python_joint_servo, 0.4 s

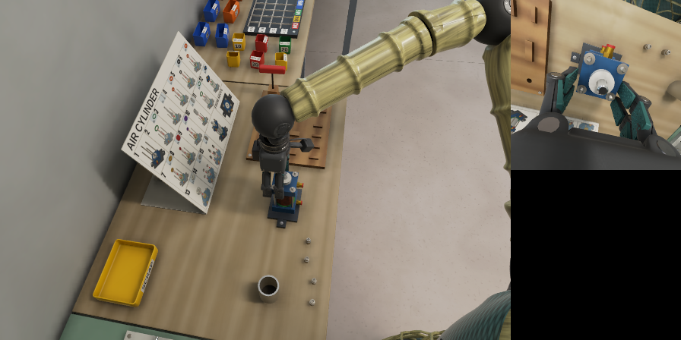R joints 139 39 51 110 -56 -76 34, 667 -169 118, 0 0 -100, -33 94 0, 68. Torso joints 453. Base. Camera 403 276 921, 33 -46 -83, -86 -51 -7
arm.servo_j([2.429, 0.686, 0.891, 1.917, -0.982, -1.334, 0.595])
arm.gripper.move(0.068)
torso.move(0.453)
base.move(0.000, 0.000, 0.000)

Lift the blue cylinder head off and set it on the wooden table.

arm.servo_j([2.429, 0.685, 0.892, 1.916, -0.981, -1.335, 0.594])
arm.gripper.move(0.059)
